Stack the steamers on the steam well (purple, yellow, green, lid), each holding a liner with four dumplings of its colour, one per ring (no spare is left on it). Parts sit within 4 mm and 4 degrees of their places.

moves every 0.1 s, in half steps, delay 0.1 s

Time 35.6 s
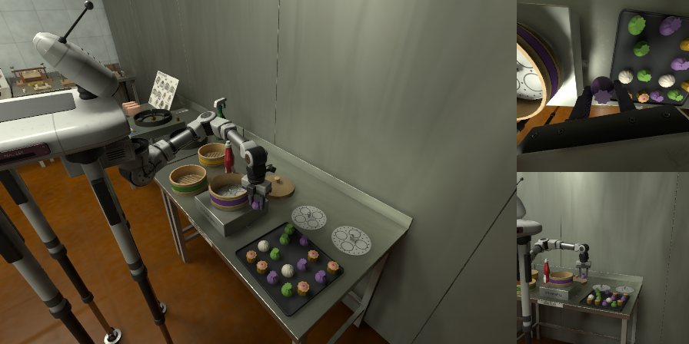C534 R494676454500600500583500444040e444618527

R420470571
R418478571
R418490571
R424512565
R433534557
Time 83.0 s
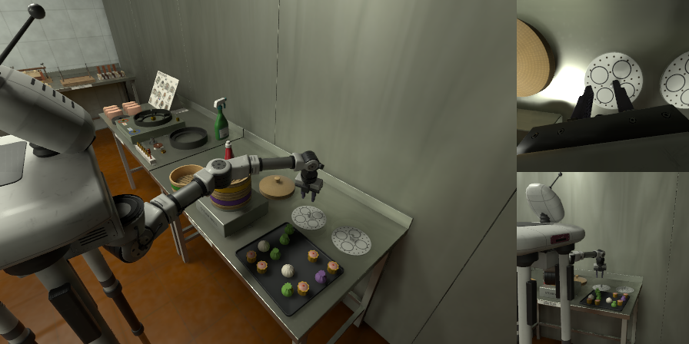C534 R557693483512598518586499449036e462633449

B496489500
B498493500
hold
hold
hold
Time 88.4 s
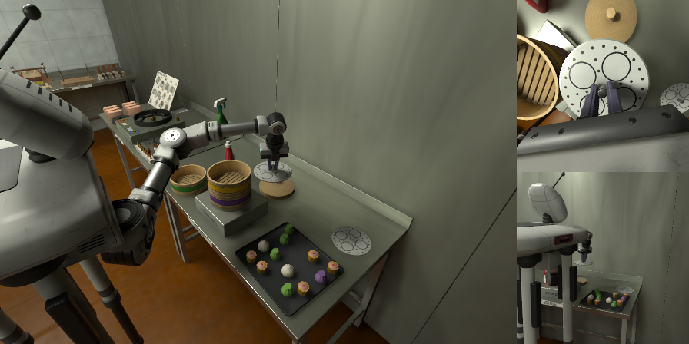C534 R512651485498598521599499514015e427606455

R402458514499472502500
R399462515499470502500
R397470514499470502500
R396480515500472500500e417508500
R396496515500472500500e418522503
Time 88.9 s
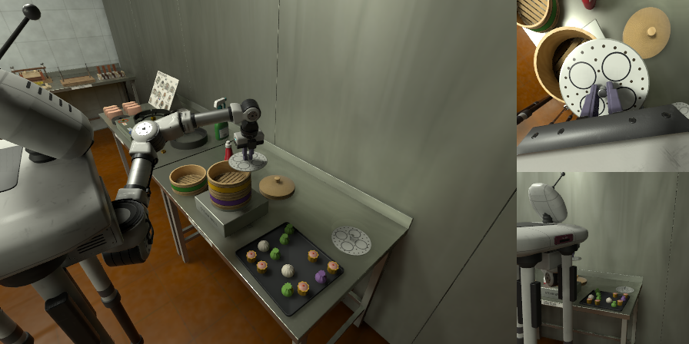C534 R485641489492598520592499540015e405598454

R403516515500474500500
R431540509499476502500
R462556504499480502500
R485550502500486500500
R494534501500490500500
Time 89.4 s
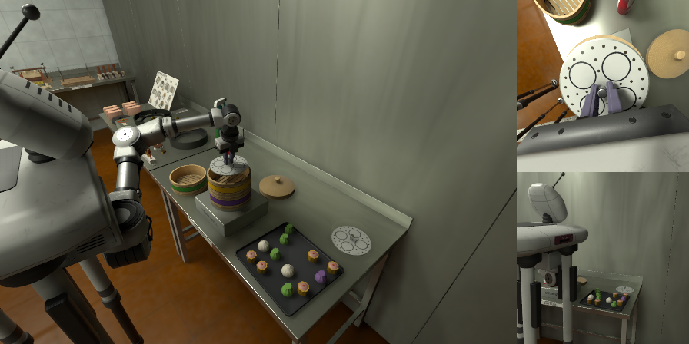C534 R467650492488598517581500559015e388603454

R498514499
hold
hold
hold
R500514500
R500528500
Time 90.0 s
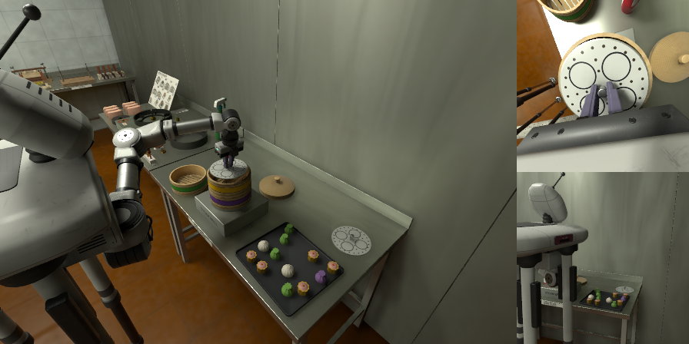C534 R466653492487598517579500561015e388605454

R500536500
R500536500
R500536500
R500536500
R500536500
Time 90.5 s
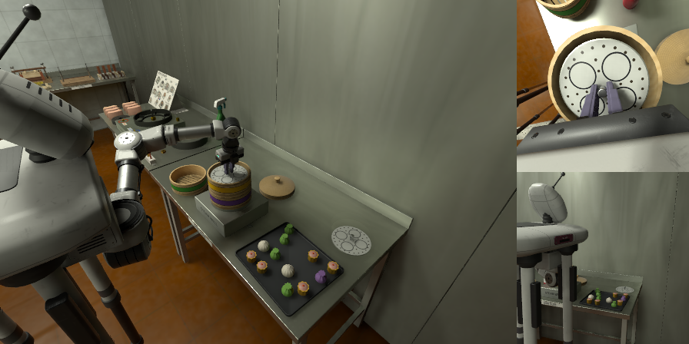C534 R466662492487598517579500561015e387609456

R500534500
R500528500
R501522498
R501516498
R500510500
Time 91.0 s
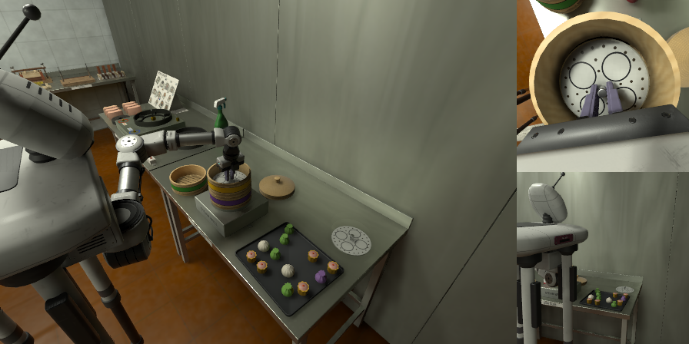C534 R466670492487598517579500561015e386613457

R500504500
hold
hold
R500502500500500500534
hold
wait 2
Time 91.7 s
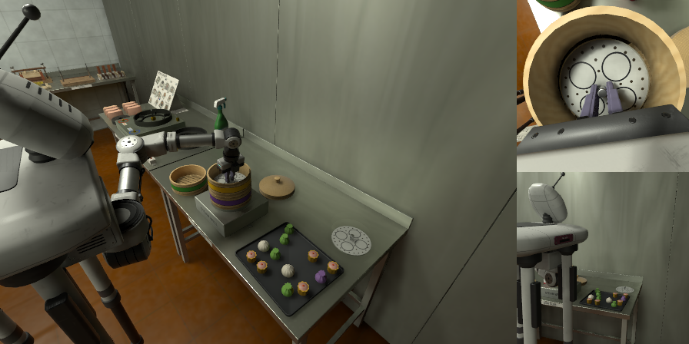C534 R466672492488598517579499561020e386613457

hold
hold
hold
hold
R500488500
R500472500
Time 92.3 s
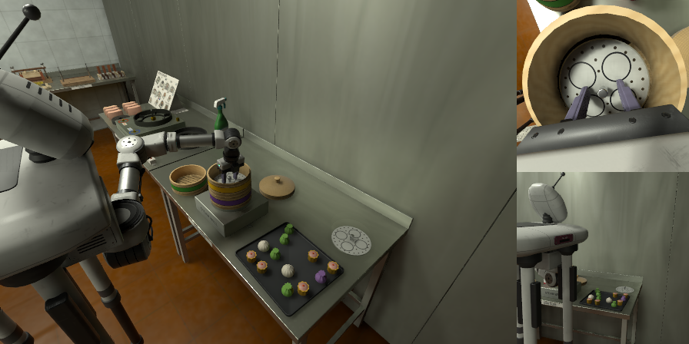C534 R466672492488598517579499561049e386613457

R503450492
R506434480498500499500
R514430455497500498500
R522438431495500497500
R530460415495500497500
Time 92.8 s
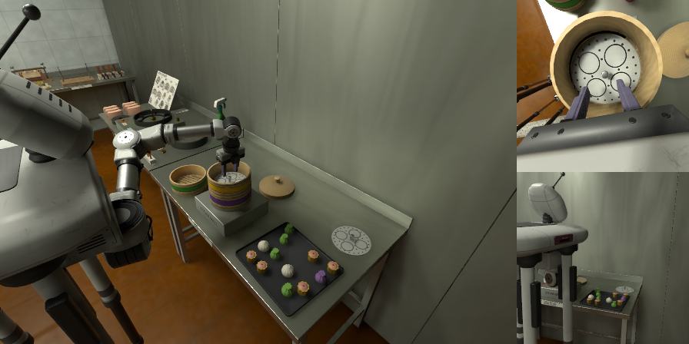C534 R468657485489598515579499561049e387607455

R533482405495500497500
R533504403495500497500
R533518402493500496500
R533534405493500496500
R531546409495500497500
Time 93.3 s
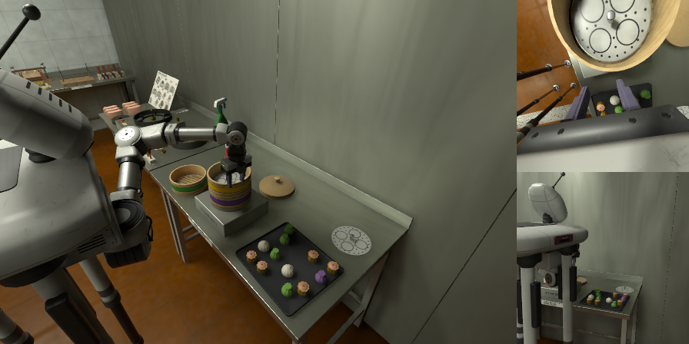C534 R477656460492599511579500561049e390603454

R530556415495500497500
R528560418493500496500
R527564420493500496500
R525568422496500495500
R525570426496500495500
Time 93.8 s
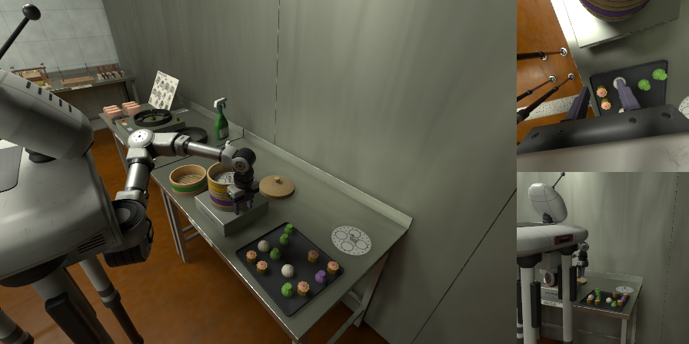C534 R484672437495600506579500561049e398608457

R524574428493500496500
R521580436493500496500
R519584443495500497500
R514580459496500495500
R508572476496500495500
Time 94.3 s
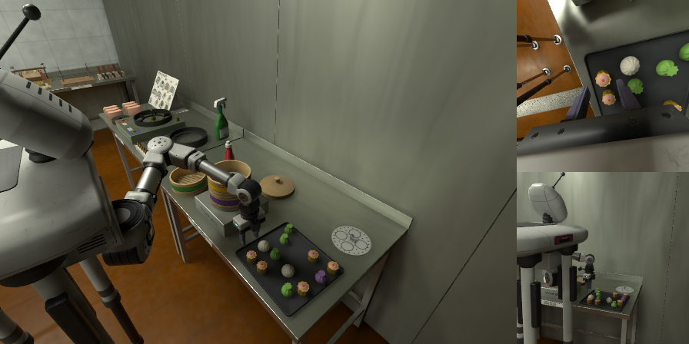C534 R490693420498600502579500561049e411616461

R504552490
R502532497
R501516498
hold
hold
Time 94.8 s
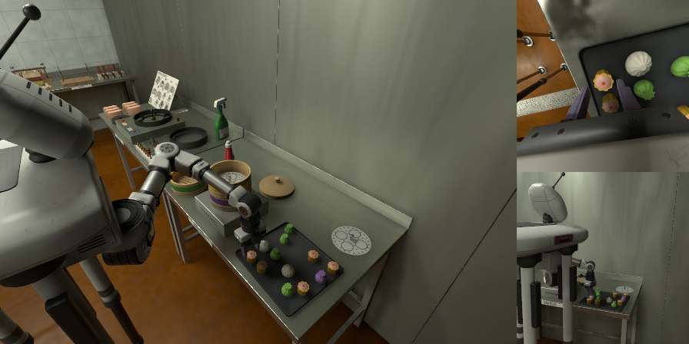C534 R491703418500600500579500562049e414623462

hold
R499510502
R501522503498500499500
R502528501
R500528500
R500526500
